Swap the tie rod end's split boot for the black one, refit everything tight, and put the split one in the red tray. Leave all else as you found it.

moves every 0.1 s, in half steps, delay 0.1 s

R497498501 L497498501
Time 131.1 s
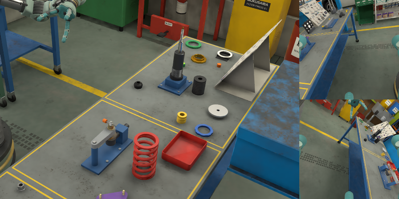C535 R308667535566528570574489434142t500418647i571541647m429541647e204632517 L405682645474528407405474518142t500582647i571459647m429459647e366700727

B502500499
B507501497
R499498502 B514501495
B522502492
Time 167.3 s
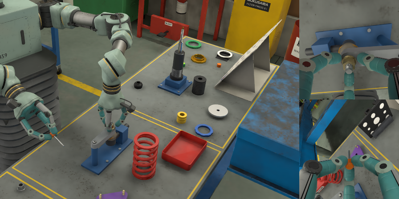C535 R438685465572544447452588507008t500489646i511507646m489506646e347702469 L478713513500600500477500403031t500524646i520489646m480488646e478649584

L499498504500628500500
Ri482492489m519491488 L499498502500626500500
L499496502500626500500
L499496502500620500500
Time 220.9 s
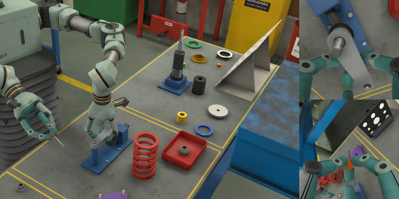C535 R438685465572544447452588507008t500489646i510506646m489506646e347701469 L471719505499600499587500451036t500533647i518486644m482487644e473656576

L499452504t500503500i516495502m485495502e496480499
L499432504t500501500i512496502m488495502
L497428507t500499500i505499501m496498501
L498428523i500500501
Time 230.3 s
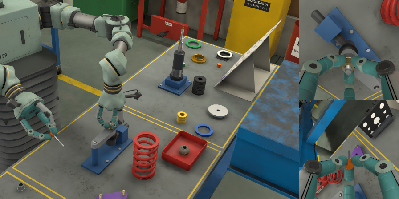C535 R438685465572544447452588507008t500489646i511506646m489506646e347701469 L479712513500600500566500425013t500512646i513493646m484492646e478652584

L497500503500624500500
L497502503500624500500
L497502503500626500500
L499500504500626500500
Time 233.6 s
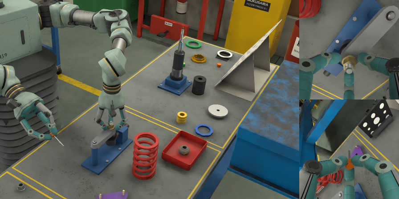C535 R438685465573544447452588507008t500489646i511506646m489506646e347701469 L478713514500600500427500432032t500524646i521488646m480488647e477647584

L497498501500372500500
L499496502500372500500e500522494
L499496502500374500500
L499498504500372500500
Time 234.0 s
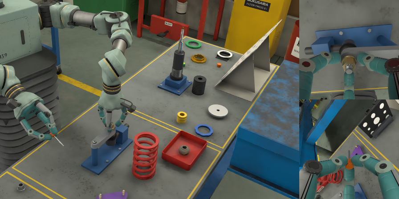C535 R437685465572544447452588507008t500489646i511506646m489506646e346701469 L478713513500600500509500400031t500524646i521488646m480488647e478650584

L499498504500372500500
L499498502500372500500
L499496502500374500500
L499496502500372500500
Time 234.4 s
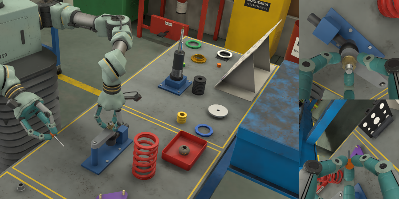C535 R438685465572544447452588507008t500489646i511506646m489506646e346701469 L478713514500600500571500430031t500524646i521488646m480488647e478652584

L499498502500372500500
L499498502500372500500
L499496502500374500500e497528490
L497496503502374501500
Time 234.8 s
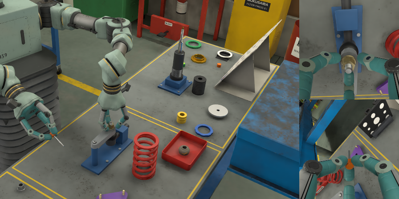C535 R438685465572544447452588507008t500489646i511506646m489506646e346701469 L478713513500600500600500503031t500524646i521488646m480488647e478655584

L497498503502372501500
L499498502500372500500
L499498502501380498500
L499498502500418500500
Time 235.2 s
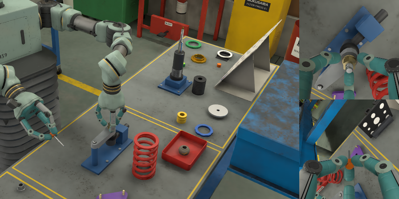C535 R438685465572544447452588507008t500489646i511506646m489506646e346701469 L478713513500600500567500574031t500524646i521488646m480488647e478659584

L499498504500460500500
hold
hold
L499496502
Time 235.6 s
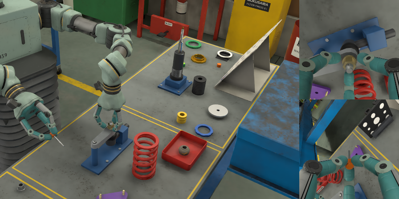C535 R438685465572544447452588507008t500489646i511506646m489506646e346701469 L478713513500600500536500593031t500524646i521488646m480488647e478661584

L499496502500498500500t500496500i497502500m504502500
L499496502500492500500i496502500m505503500
L499498504500484500500t500496500i496502500
Lt500496500i496503500m505503500
L499498504t500496500i496503500m505503500
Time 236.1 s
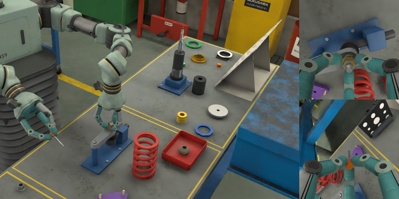C535 R438685465572544447452588507008t500489646i511506646m489506646e346701469 L478712513500600500532500595023t500520646i518490647m484490647e478661584

Lt500496500i496503500m505503500
L499496502500508500500t500496500i496502500m501501499
L499498502500546500500t500498499i497501498m504503497
L499498502500588500500t500494497i491505495m510506494
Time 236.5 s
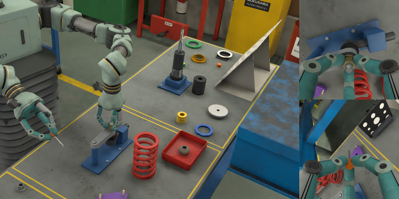C535 R438685465572544447452588507008t500489646i511506646m489506646e346701469 L478712513500600500532500595016t500516647i514492647m486492647e478661584

L499498502498618499500t500492496i490507494m513507494
L499498504498628499500t500492496m512506494
L499496504500630500500t500491496i489507494m513506494
L499498504500630500500t500490495i487508493m514507493
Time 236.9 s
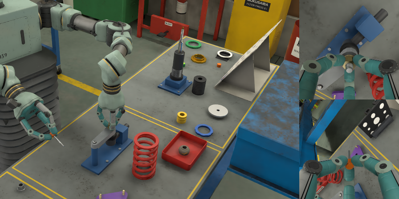C535 R437685465572544447452588507008t500489646i511506646m489506646e346701469 L478713513500600500581500558014t500516646i513492646m487493646e478658584

L499498502500628500500t500489494i486509492m516508491
L501498503500630500500
L501498503500630500500
L501498503500630500500e496492494
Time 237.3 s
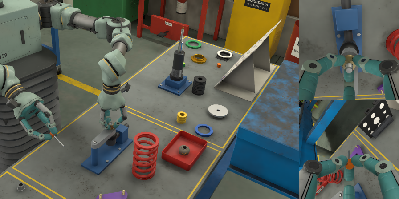C535 R437685465573544447452588507008t500489646i511506646m489506646e346701469 L478713513500600500596500471014t500515646i513492646m488493646e478653584

L501498503500630500500
L501498503500630500500
L501498503498630499500
L501498503498630499500
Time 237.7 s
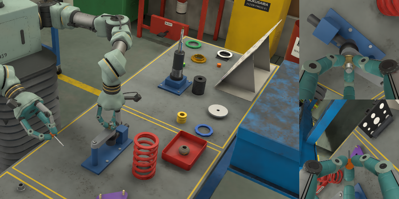C535 R437685465573544447452588507008t500489646i511506646m489506646e346701469 L478713513500600501544501410014t500515646i513492646m488493646e478650584

L501498503498630499500
L501498503498630499500
L500498500498630499500
L500498500500630500500
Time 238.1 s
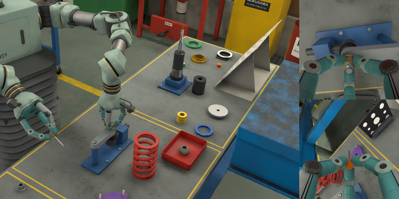C535 R437685465573544447452588507008t500489646i511506646m489506646e346701469 L478713514500600500465500406014t500516646i513492646m488493646e477647584

L500498500500630500500
L500498500500630500500i487510492m516507492
L500498500497630501500
L497498501497630501500
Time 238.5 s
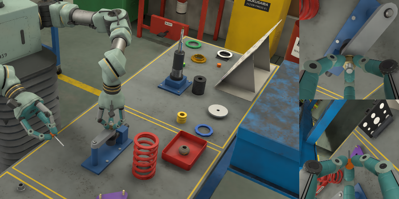C535 R438685465572544447452588507008t500489646i511506646m489506646e347701469 L478713514500600501408500462014t500516646i513493646m487494646e476645584

L497498501497630501500
L497498501500630500500
L497498501500630500500
L497498501500622500500
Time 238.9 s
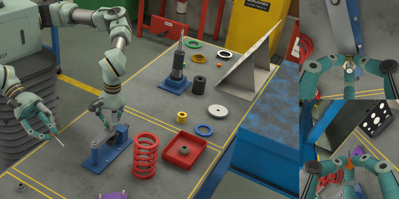C535 R438685465572544447452588507008t500489646i511506646m489506646e347701469 L478713514500600500405500532014t500516646i513493646m488494646e476643584

L497498501499584502500
L497496501500542500500
hold
hold
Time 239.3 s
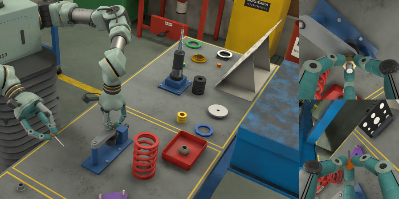C535 R438685465572544447452588507008t500489646i511506646m489506646e346701469 L478713513500600500437500578014t500516646i513493646m488494646e476642583

hold
L497498503499498502500t500494497i493505496m508503496
L497498503499490502500t500500501i499500500m501500500
L497498503499454502500t500501500i501499500m499499500e501514496
L497498503500412500500t500503500i502499500m498499500
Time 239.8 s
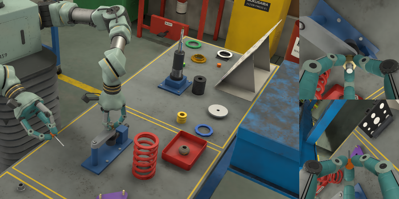C535 R438685465572544447452588507008t500489646i511506646m489506646e346701469 L478713513500600500437500578015t500517646i514493646m487493647e476642583

L499498502500382500500t500504499i503498499m497499499
L499498502500374500500t500506500i505497500m493498499
L499498504500372500500t500504500i505497500m493497499
L499498504500372500500
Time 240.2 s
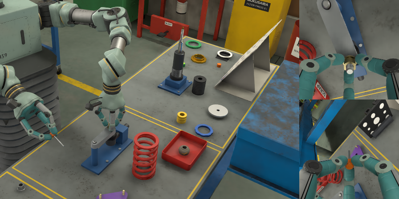C535 R437685465572544447452588507008t500489646i511506646m489506646e346701469 L478713513500600500401500516026t500522646i518490646m482490646e476644584

L499496504500372500500m498499500
L499496502500372500500i501499500e501520496
L499498502501372498500m501500500
L499498504500372500500
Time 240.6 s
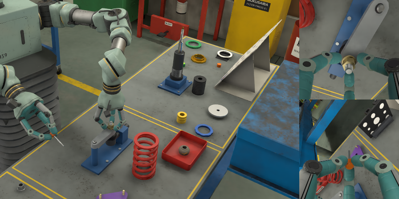C535 R437685465572544447452588507008t500489646i511506646m489506646e346701469 L478712513500600500420500440031t500523646i520489646m479488646e477647584

L499498504500374500500
L500496504500374500500
L499498502500372500500
L499498502501372498500
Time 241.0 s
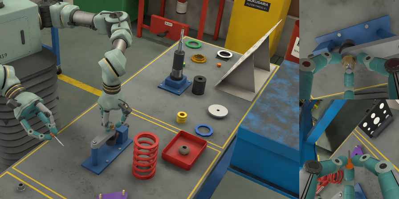C535 R438685465572544447452588507008t500489646i511506646m489506646e347701469 L478713513500600500488500401031t500523646i521489646m479488646e477649584

L499498502501372498500
L499498502501372498500
L499498504500372500500
L499498504500372500500e501526498
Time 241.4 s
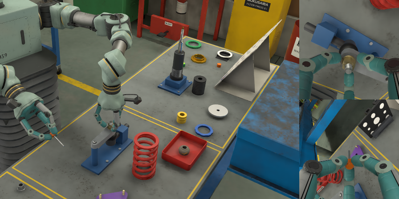C535 R438685465572544447452588507008t500489646i511506646m489506646e347701469 L478713513500600500555500417031t500523646i521489646m479488646e478650584

L499498504500374500500
L499498502500374500500
L499498502500372500500
L499496502500372500500
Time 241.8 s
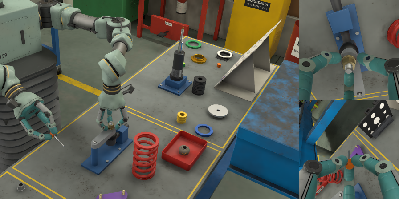C535 R438685465572544447452588507008t500489646i511506646m489506646e347701469 L478713513500600500600500492031t500523646i521489646m479488646e478655584

L499498504500372500500
L499498504501372498500
L499498504501372498500
L499498502500380500500
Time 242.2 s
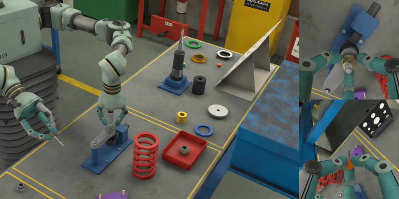C535 R438685465572544447452588507008t500489646i511506646m489506646e347701469 L478713513500600500581500559031t500523646i521489646m479488646e478657584

L499498502500418500500
L499496502500460500500
hold
hold
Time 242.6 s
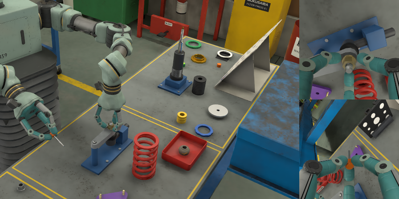C535 R438685465572544447452588507008t500489646i511506646m489506646e347701469 L478713513500600501537500593031t500523646i521489646m479488646e478660584

hold
hold
hold
L499498504
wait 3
L499498504500494500500t500496500i496502500m503502500
L499498504500490500500
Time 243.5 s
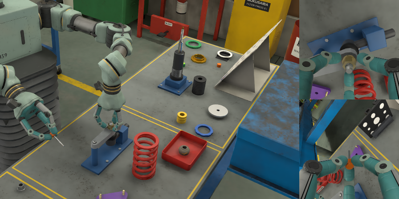C535 R438685465572544447452588507008t500489646i511506646m489506646e347701469 L478713513500600501537500593031t500523646i521489646m480488646e478660584

Lt500496500
Lt500496500i496502500m503502500
Lt500496500i496502500m503502500
L499496504498508499500t500496500i496502500
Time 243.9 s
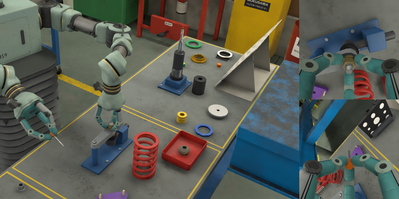C535 R438685465572544447452588507008t500489646i511506646m489506646e347701469 L478713514500600501533499594022t500518646i517491646m483490646e478660584

L499496504498546499500t500496500i496502500m503502500
L499496502500588500500t500501500i501500500m503502500e497496497
L499498502500618500500t500499499i499501499m501500500
L499498502500626500500t500494497i493505496m506502497
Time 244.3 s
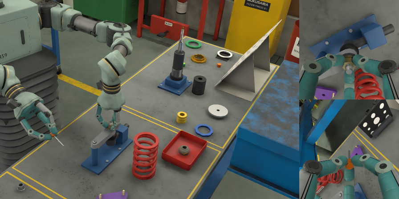C535 R438685465572544447452588507008t500489646i511506646m489506646e346701469 L478713514500600500555500584017t500516647i514491647m485492647e478659584

L499498502500628500500t500489495i487509493m511504494
L499498502500630500500t500487494i485510491m515507492
L499496502500630500500
L499496502500630500500m513507493
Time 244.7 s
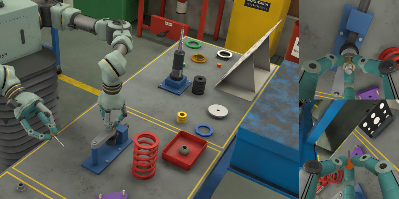C535 R438685465572544447452588507008t500489646i511506646m489506646e346701469 L478713514500600500598500519015t500515646i513492646m486492646e478656584

L499496504500628500500
L499496504499628502500
L499496504499628502500
L499496504500628500500
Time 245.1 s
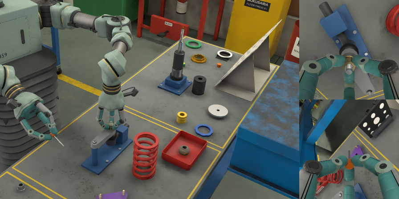C535 R438685465572544447452588507008t500489646i511506646m489506646e346701469 L478713514500600500581500441014t500515646i513492646m486493646e478652584

L499496504498630499500
L499496504500630500500
L499496504499628502500
L499496504500628500500
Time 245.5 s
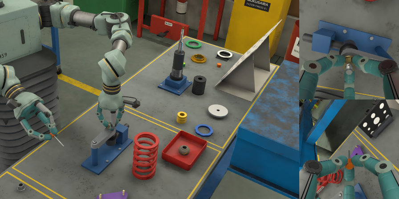C535 R438685465572544447452588507008t500489646i511506646m489506646e346701469 L478713514500600500513500401014t500515646i513492646m486493646e478649584

L499496504500628500500
L499496504500630500500e495498496
L499496504500628500500
L499496504499628502500
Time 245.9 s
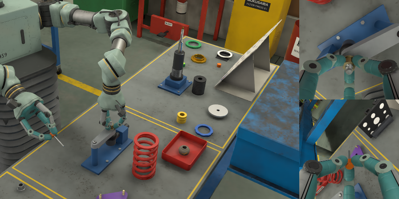C535 R437685465573544447452588507008t500489646i511506646m489506646e346701469 L478713513500600500430500429014t500515646i513492646m486493646e477646584

L500496504500628500500
L500496504500630500500
L500496504500630500500
L500496504500630500500
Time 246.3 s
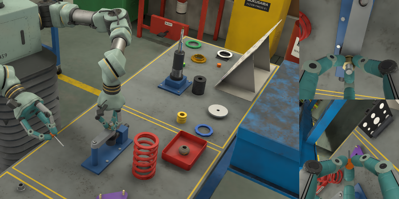C535 R437685465572544447452588507008t500489646i511506646m489506646e347701469 L478713513500600500400500502014t500515646i513492646m486493646e476644584

L500496504500628500500
L500496504500622500500i486510492
L500496504500584500500
hold
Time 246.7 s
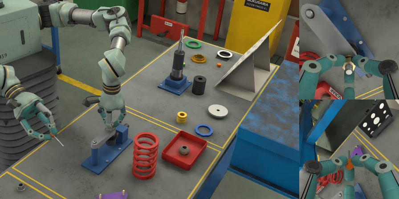C535 R437685465572544447452588507008t500489646i511506646m489506646e346701469 L478713514500600500431500572014t500515646i513492646m486492646e476643584

L501496503500510500500
hold
Rm520491487
Lt500491496i489507494m509505495
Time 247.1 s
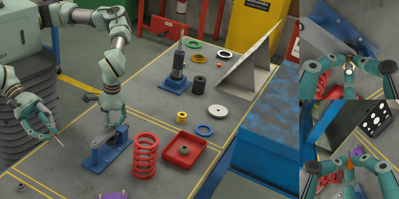C535 R437685465572544447452588507008t500489646i511506646m489506646e347701469 L478713514500600500438500579014t500515646i514493646m487492646e476643584

Lt500497499i496502499m503502499
L499496504500490500500t500501500i501500500m499500500
L499498504500452500500t500502500i502499500m498499500
L499498504500408500500t500503499i502498499m497498499
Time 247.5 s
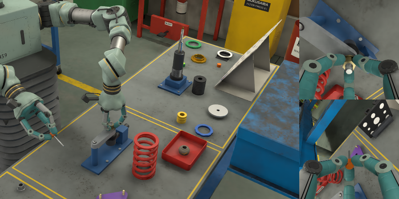C535 R437685465573544447452588507008t500489646i511506646m489506646e347701469 L478713514500600500437500578016t500516647i515493647m486492646e476643584

L499498504500378500500t500504500i503498500m496498500
L499498502500370500500t500505500i504497500m496498501
L499498502500368500500t500504500m497498501e503520499
L499498502500368500500i502498500m498499501
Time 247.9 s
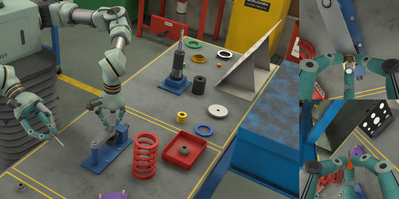C535 R438685465572544447452588507008t500489646i511506646m489506646e347701469 L478713514500600500403500523025t500521646i518490647m482490646e476644584

L499498504501366498500m498499500
L499498504501368498500
L497498503500368500500
L499498504498368499500
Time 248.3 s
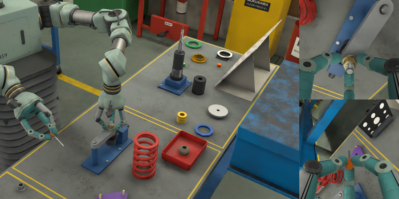C535 R438685465572544447452588507008t500489646i511506646m489506646e347701469 L478713514500600500424500435030t500523646i520489647m480489646e477647584

L499498502498366499500
L499496502500366500500
L499496502500366500500
L499498504500368500500
